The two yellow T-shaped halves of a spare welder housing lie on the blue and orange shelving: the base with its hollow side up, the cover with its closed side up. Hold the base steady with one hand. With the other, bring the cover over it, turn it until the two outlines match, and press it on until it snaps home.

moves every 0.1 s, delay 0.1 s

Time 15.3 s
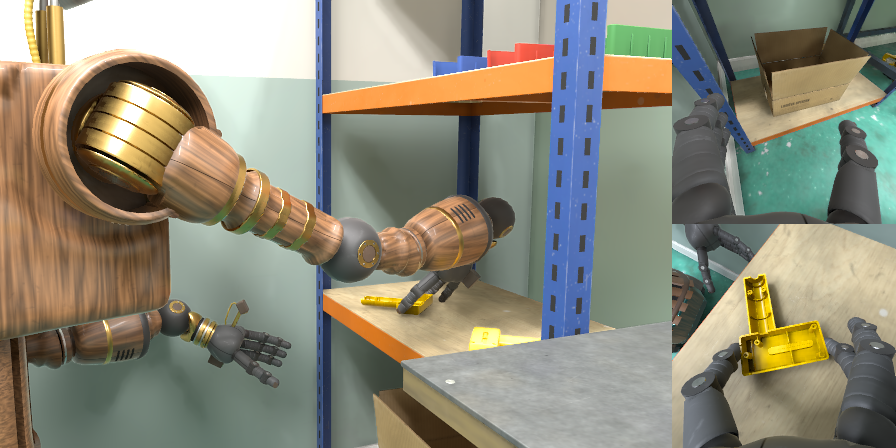C507 R539578563446575538555498583090t500443645i523578645m500551647r477585642e503539489 L467615569590544500498504400126t500576645i523426647m500426647r477426647e350584513

hold
R500500500500500500500t500527499m500459494r500495503
hold
hold
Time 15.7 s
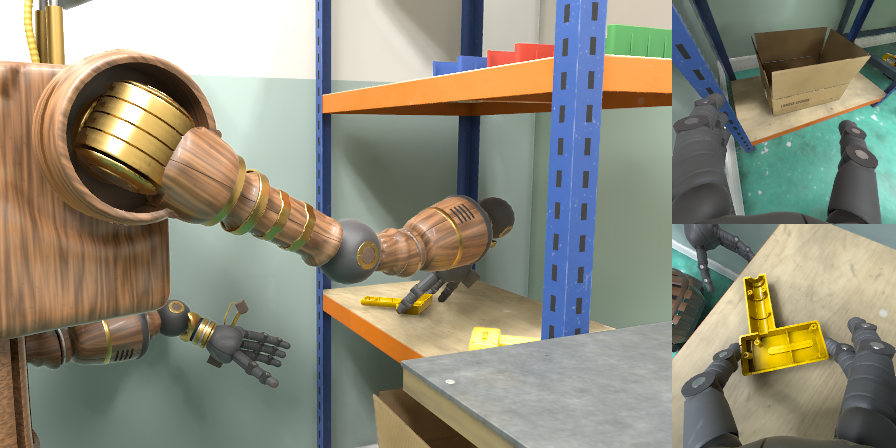C507 R539578563447576538555497583090t500443645i523578645m500551647r477585642e503540488 L467615568590544500498504400126t500576645i523426647m500426647r477426647e349584513

R500500500
R500500500500500500500m500459493r500498501
hold
hold
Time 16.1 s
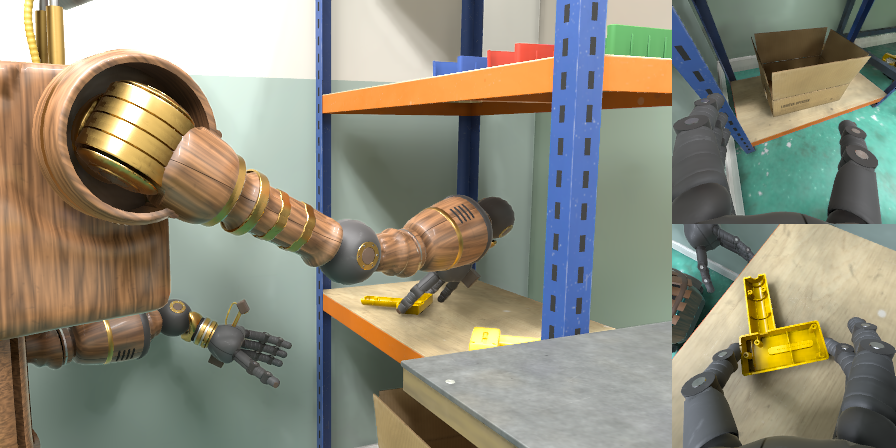C507 R539578563447576538555497583090t500443645i523578645m500551647r477583643e503540488 L468615569590544500498504400126t500576645i523426647m500426647r477426647e350585513

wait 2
Rt500514500m500479499
Rt500501500m500500501r500501500
Rt500498500m500501500r500501500
Rt500497500m500502500r500499500
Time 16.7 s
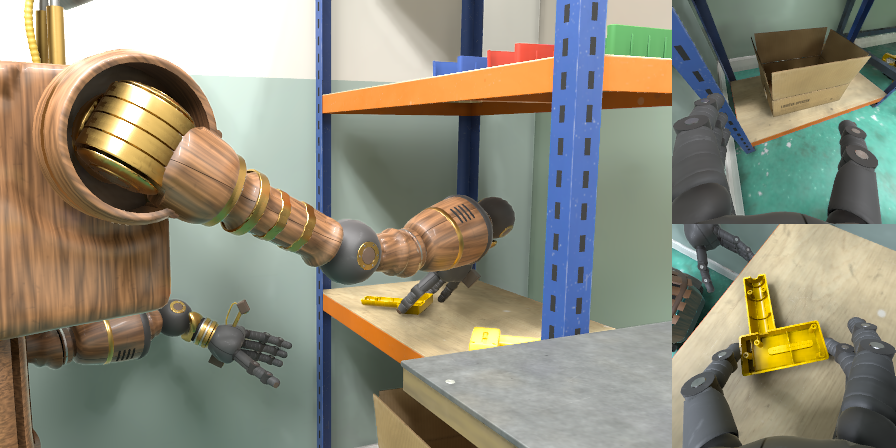C507 R539578563447576538555497583092t500443645i523578645m500552647r477583643e503540488 L468615569590544500498504400126t500576645i523426647m500426647r477426647e350585513

Rt500496501m500502500r500499500
Rt500491501i500507496m500511500r500505497
Rt500486501i500514492m500520500r500507495 L498499500
Rt500488500i500514492r500515489
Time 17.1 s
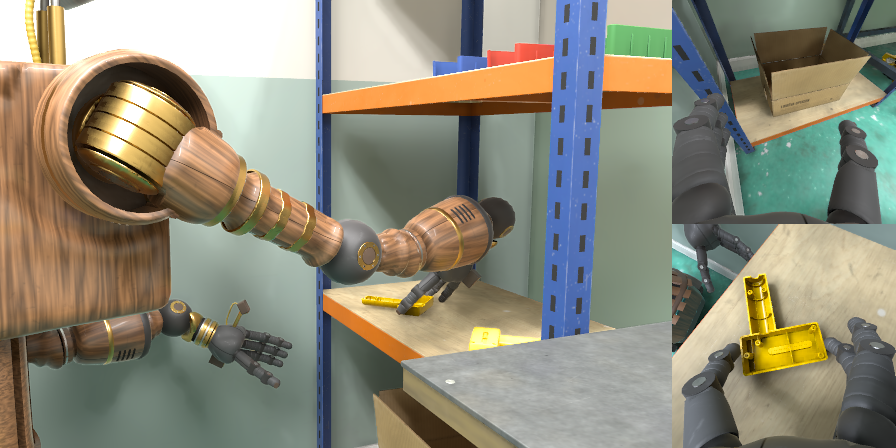C507 R539578563447576538555497583101t500438646i523579645m500556647r477584642e503540488 L468615568590544499498504400126t500576645i523426647m500426647r477426647e350585513

Rt500492499i500513492r500515489
Rt500496499i500512492r500512491 L500500501
Ri500510492r500506495
Ri500507494
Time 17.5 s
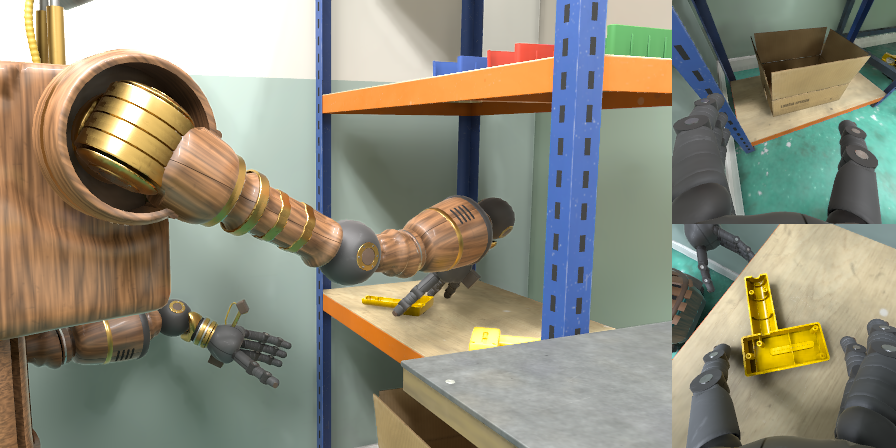C507 R539578563447575538555497583126t500426645i523595635m500574647r477601631e503540488 L467615569590544500498504400126t500576645i523426647m500426647r477426647e350584513

Rr500503497
Rr500503498
R500499499i500501499
R501498497498501501500r500503497
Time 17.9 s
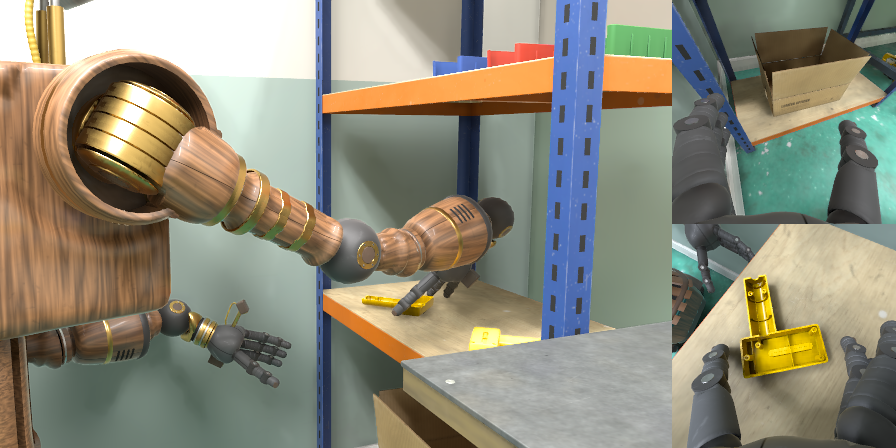C507 R539578564446575538555497583126t500424645i523602630m500574647r477600632e503540489 L467615569590544500498504400126t500576645i523426647m500426647r477426647e350584513

R503493494498506502500
R505485491499514501500i500501500
R507483487500521500500
R508485483501526500500
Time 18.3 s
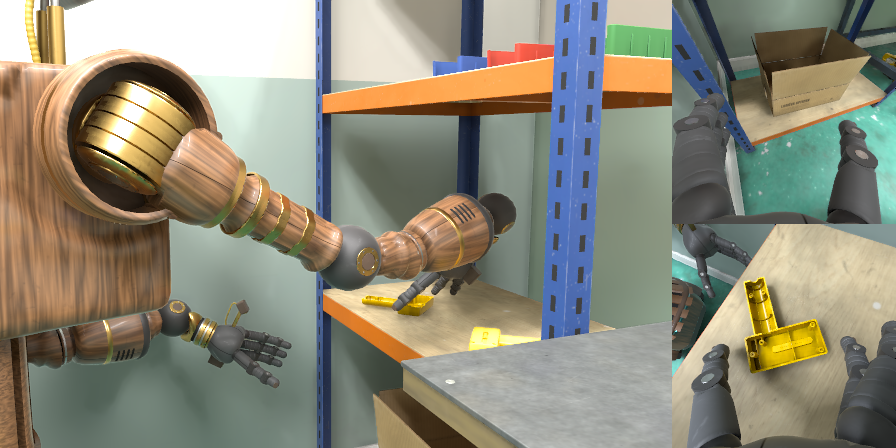C507 R540575562450576542563500577126t500424645i523602629m500574647r477602629e502544486 L467615569590544500498504400126t500576645i523426647m500426647r477426647e350584513

R506490482501529501500
R506492481501530501500
R508495482501530501500
R509497481501530501500
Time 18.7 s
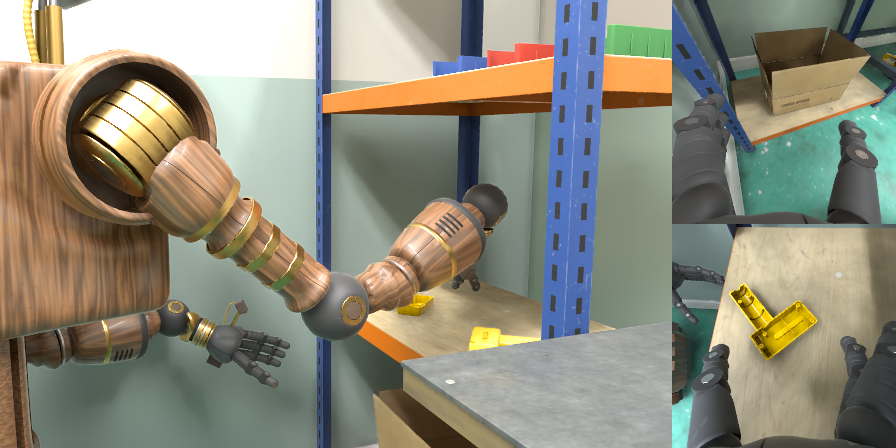C507 R544570554471575559589499545126t500424645i523603629m500574647r477603629e497559472 L467615568590544500498504400126t500576645i523426647m500426647r477426647e349584513

R509498481500530501500
R508498481500530500500
R507498481501530500500
R505499481501529500500
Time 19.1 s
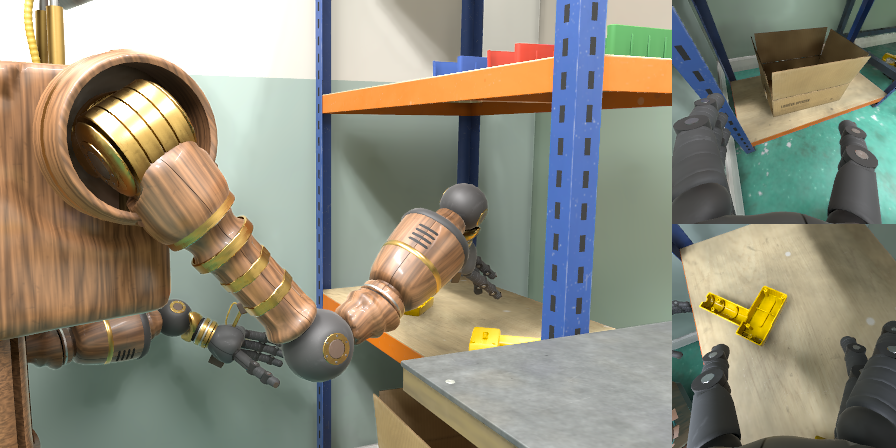C507 R548569546500575566600499500126t500424645i523603629m500574647r477603629e491569461 L468615569590544500498504400126t500576645i523426647m500426647r477426647e350585513

R505499481500529500500
R505500481500530500500
R505500480500530500500
R505500479500530500500
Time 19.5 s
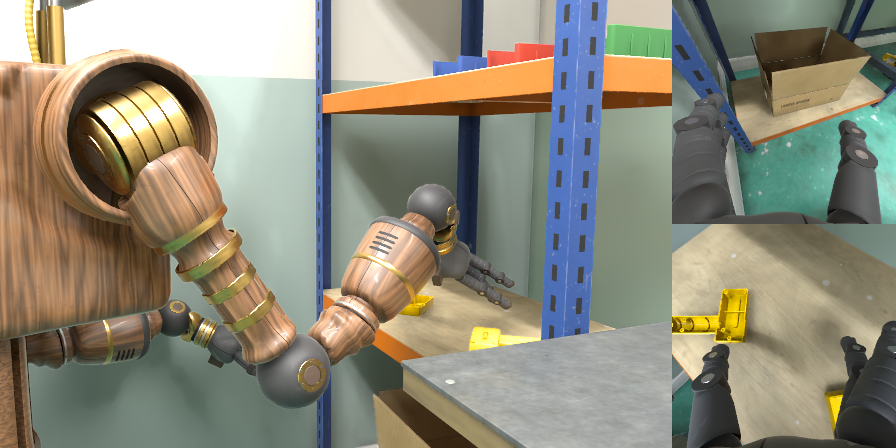C507 R551568538529574560590500457126t500424645i523603629m500574647r477603629e483575456 L467615569590544500498504400126t500576645i523426647m500426647r477426647e350584513

R505500479500530500500
R504501479500530500500
R504501479500530499500
R505501479499530499500
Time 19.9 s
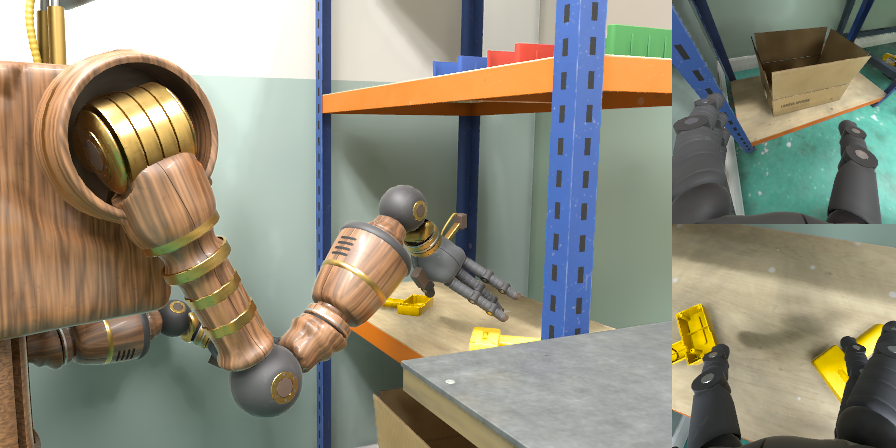C507 R554569528553574542562500422126t500424645i523603629m500574647r477603629e473579459 L468615569590544500498503400126t500576645i523426647m500426647r477426647e350584513

R505501479499530500500
R505501480499530500500
R506501481499530500500
R506501481499530500500
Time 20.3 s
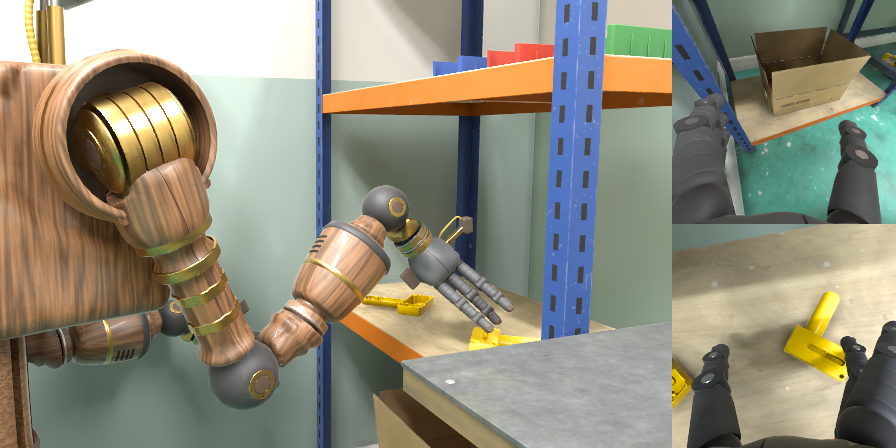C507 R557569518566573515522500402126t500424645i523603629m500574647r477603629e465579468 L467615569590544500498504400126t500576645i523426647m500426647r477426647e350584513

R506500482499527500500
R505500485499523500500
R504500488499517500500
R503500492500511499500
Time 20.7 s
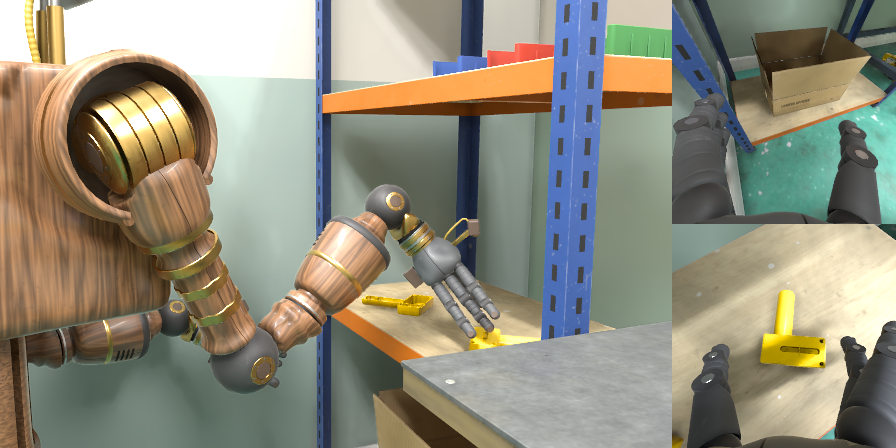C507 R559569510567573490486499401126t500424645i523603629m500574647r477603629e466577475 L467615569590544500498504400126t500576645i523426647m500426647r477426647e350584513

R502500495500506500500
hold
hold
hold
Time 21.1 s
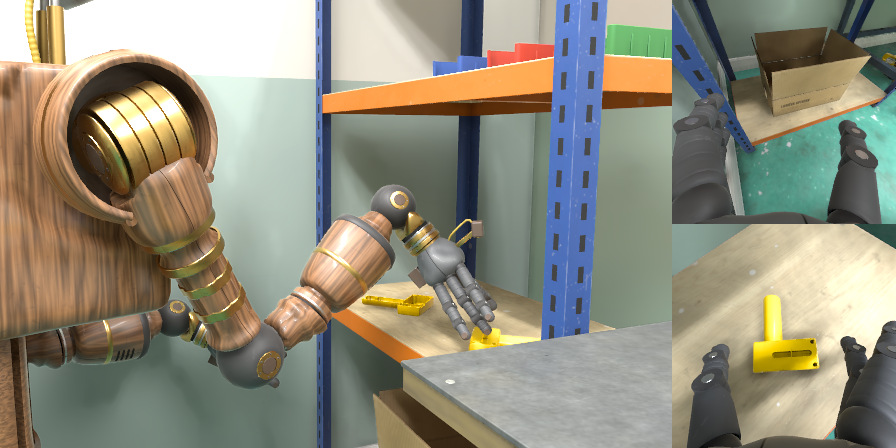C507 R560569507565573480471499404126t500424645i523603629m500574647r477603629e467576476 L467615569590544500498504400126t500576645i523426647m500426647r477426647e350584513

R499499500
Li500498499r500498499
R500500500 Li500491496r500491496
R501500499 Li500483491r500483491
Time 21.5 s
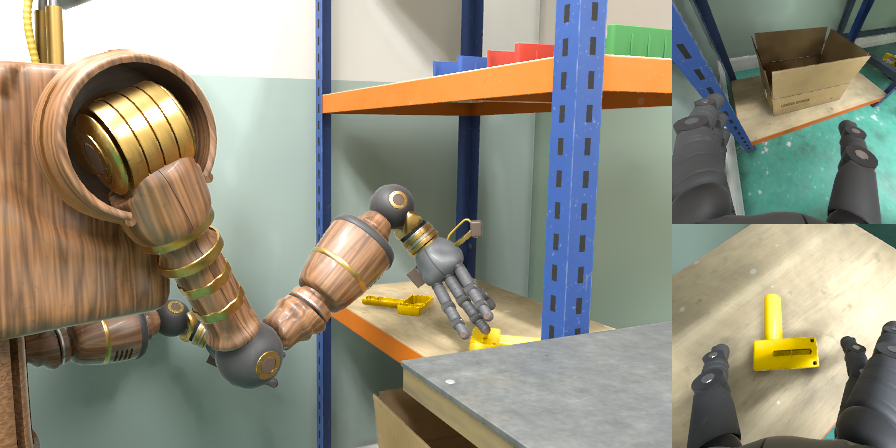C507 R560569507565573480471499404126t500424645i523603629m500574647r477603629e467576476 L467615569590544500498504400126t500576645i523426646m500426647r477426646e349584513

Li500481489r500481489
Li500480487r500480487
Li500485489r500485489
hold
